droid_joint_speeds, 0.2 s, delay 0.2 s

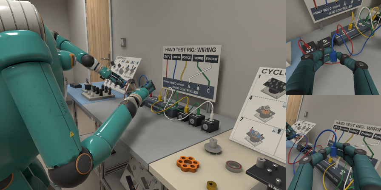R joints 18 22 -28 108 94 2 -4, 513 -38 959, 79 57 23, 47 -80 38, 10, tips 0 -13 144, 12 13 146, -12 14 146. L joints 73 82 -85 129 13 -37 164, 507 207 926, 74 -34 -58, -49 -86 -14, 9, tips 0 14 145, 12 -11 146, -12 -13 146. Torso joints 473. Base. Camera 26 -729 1126, 54 80 -25, 83 -56 1

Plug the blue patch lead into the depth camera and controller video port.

[0.46, -1.13, 0.11, -0.83, 0.37, 1.11, -0.72, 1.00, 0.000, 0.000, 0.000, 0.000, 0.000, 0.000, 0.000, 0.000, 0.000, -0.65, -0.97, 0.70, -0.65, -1.01, -0.72, 0.07, 1.00, 0.000, -0.015, -0.010, 0.000, 0.012, -0.005, 0.000, 0.014, -0.010, -0.004, 0.000, 0.000, 0.00]
